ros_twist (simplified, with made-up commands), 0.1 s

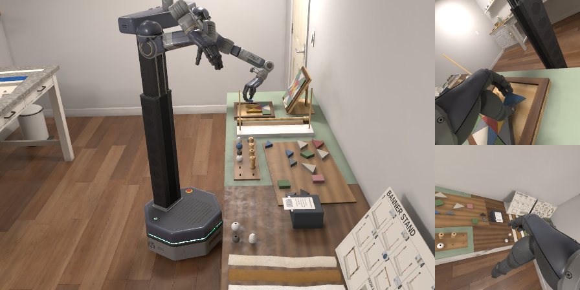R 545 -403 537, 3 0 -100, 100 -9 3, 96, tips 15 -12 123, 21 106 124, 4 106 125, -13 107 122, -28 104 102. L 277 414 66, -7 -27 -96, 25 93 -28, 23, tips 15 -27 124, 24 -66 125, 6 -66 125, -10 -43 56, -22 -41 51. Base. Camera 1464 -1752 1009, -49 74 -46, 84 53 -4

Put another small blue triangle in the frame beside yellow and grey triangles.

right_twist: {linear: {x: -0.004, y: -0.001, z: 0.001}, angular: {x: 0.00, y: 0.00, z: 0.00}}
right_gripper: {position: 0.096}
right_thumb: {thumb_x: 0.000, thumb_y: 0.000, thumb_z: 0.000}
right_index: {index_x: 0.000, index_y: 0.000, index_z: 0.000}
right_middle: {middle_x: 0.000, middle_y: 0.000, middle_z: 0.000}
right_ring: {ring_x: 0.000, ring_y: 0.000, ring_z: 0.000}
right_little: {little_x: 0.000, little_y: 0.000, little_z: 0.000}
left_twist: {linear: {x: 0.000, y: 0.005, z: -0.024}, angular: {x: 0.00, y: 0.00, z: 0.00}}
left_gripper: {position: 0.008}
left_thumb: {thumb_x: 0.000, thumb_y: 0.000, thumb_z: 0.000}
left_index: {index_x: 0.000, index_y: 0.000, index_z: 0.000}
left_middle: {middle_x: 0.000, middle_y: 0.000, middle_z: 0.000}
left_ring: {ring_x: 0.000, ring_y: 0.000, ring_z: 0.000}
left_little: {little_x: 0.000, little_y: 0.000, little_z: 0.000}
cmd_vel: {linear: {x: 0.000, y: 0.000}, angular: {z: 0.00}}
